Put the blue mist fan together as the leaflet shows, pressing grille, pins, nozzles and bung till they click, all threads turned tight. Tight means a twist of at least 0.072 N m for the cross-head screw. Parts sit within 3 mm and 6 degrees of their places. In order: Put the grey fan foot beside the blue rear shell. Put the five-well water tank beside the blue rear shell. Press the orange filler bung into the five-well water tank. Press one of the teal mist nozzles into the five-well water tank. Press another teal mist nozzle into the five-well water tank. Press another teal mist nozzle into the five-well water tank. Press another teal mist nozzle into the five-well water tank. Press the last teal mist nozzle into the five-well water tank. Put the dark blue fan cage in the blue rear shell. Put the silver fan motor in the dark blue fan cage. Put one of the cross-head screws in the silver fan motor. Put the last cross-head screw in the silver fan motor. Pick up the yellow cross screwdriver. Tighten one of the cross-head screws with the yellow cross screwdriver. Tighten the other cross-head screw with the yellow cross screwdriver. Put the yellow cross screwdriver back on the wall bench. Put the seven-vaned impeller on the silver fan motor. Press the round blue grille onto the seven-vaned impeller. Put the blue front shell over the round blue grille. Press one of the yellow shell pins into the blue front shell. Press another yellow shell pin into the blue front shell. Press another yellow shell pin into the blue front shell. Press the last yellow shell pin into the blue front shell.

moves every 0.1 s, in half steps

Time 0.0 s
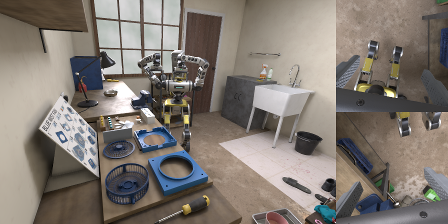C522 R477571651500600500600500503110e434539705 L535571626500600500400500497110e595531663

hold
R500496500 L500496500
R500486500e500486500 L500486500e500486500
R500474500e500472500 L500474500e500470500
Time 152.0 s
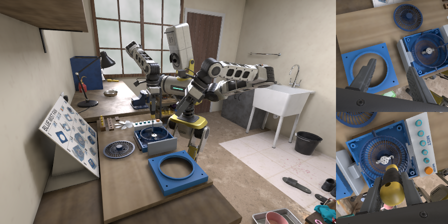C522 R483580459499600500480500598032e448503518 L513562404446584505510500600056e609527428

R501512501500606500500
R500504500501568499500
R500496500501516499500
R500494500501456499500
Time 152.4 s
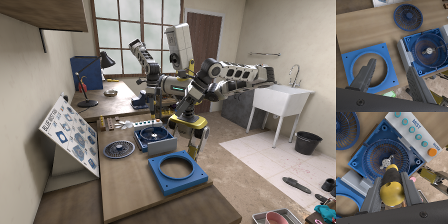C522 R483579459500600501512499599032e453500520 L513563404446584505510500600056e609527428

R500494500500412500500
R500498500499392499500
R499500499499386499500e463530491
R499500499500386500500
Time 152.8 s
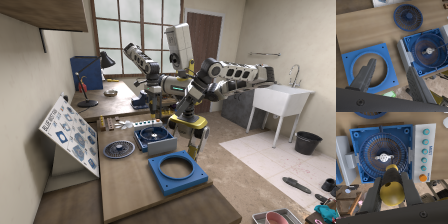C522 R483579459500600500437500578032e445506518 L513562404446584505510500600056e609527428

R500500500500386500500
R500500500500386500500
R500500500500386500500
R501500499500386500500e479530487
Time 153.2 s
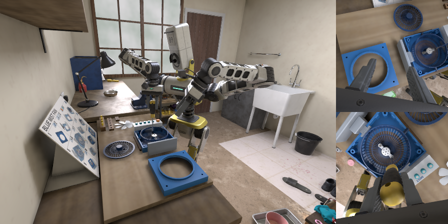C522 R483579459500600500400500503032e438513515 L513562404446584505510500600056e609527428

R501502499500386500500
R501500499500386500500
R500500500500386500500e484530488
R500500500500386500500
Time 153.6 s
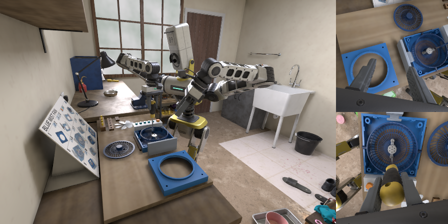C522 R483579459500600500432500427032e435520512 L513563404446584505510500600056e609527428

R501502501500386500500
R501500501501386499500e488528489
R501500501501386499500
R503500500500386500500
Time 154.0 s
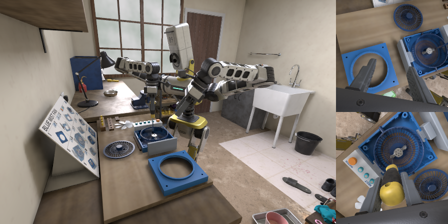C522 R483579459501600500511500401032e432527510 L513562404446584505510500600056e609527428

R500500500500386500500
R500500500500386500500e494524492
R500500500500386500500
R501500501500386500500
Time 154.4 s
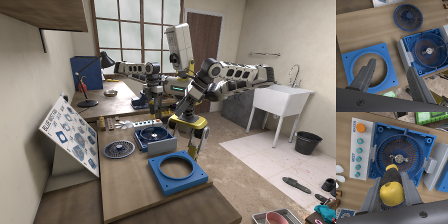C522 R483579459500600500582500443032e430533507 L513563404446584505510500600056e609527428

R500502503500394500500e497520492
R499510501500432500500
R500514500
R500512500500496500500
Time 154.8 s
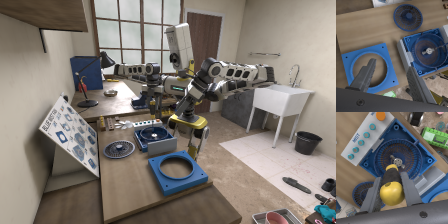C522 R483580459500600500598500480032e430536506 L513562404446584505510500600056e609527428

hold
R500512500
hold
R500512500500508500500
R501512499500548500500
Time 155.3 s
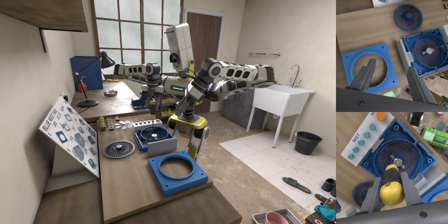C522 R483580459500600500598500479032e430536506 L513563404446584505510500600056e609527428

R500512497501592499500
R500512497501612499500
R499512499500616500500e504476511
R500512500500618500500e505472512
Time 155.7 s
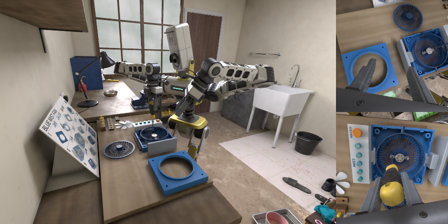C522 R483580459500600500558500418032e431532508 L513563404446584505510500600056e609527428

R499512499500618500500e506474511
R499512499500618500500e508476509
R499512499500618500500e508476509
R499512499500616500500e508474509
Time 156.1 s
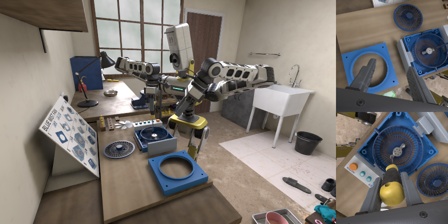C522 R483580459500600500475500403032e432526510 L513562404446584505510500600056e609527428

R499512499500616500500e510474509
R500512500500618500500e512472511
R500512500500618500500e515472510
R500512500500618500500e518470510
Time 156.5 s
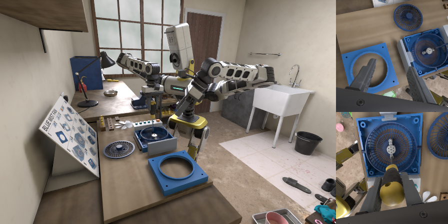C522 R483580459500600500411500455032e435519512 L513562404446584505510500600056e609527428

R497512500500618500500e518472510
R497512500500616500500e520470510
R499514501500616500500e523470510
R500514500500618500500e526468510
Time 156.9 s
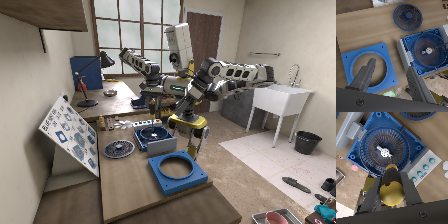C522 R483580459500600500407500538032e440512515 L513562404446584505510500600056e609527428

R500514500500618500500e529468510
R500514500500618500500e532468509
R500514500500618500500e535468509
R499514501500618500500e537468509
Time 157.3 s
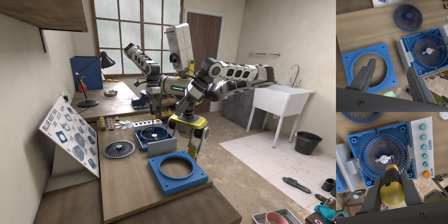C522 R483580459499600500468500595032e447505518 L513562404446584505510500600056e609527428

R499512501500610500500e539472508
R500504500500570500500e526482507
R500498500501518499500
R499494499501458499500
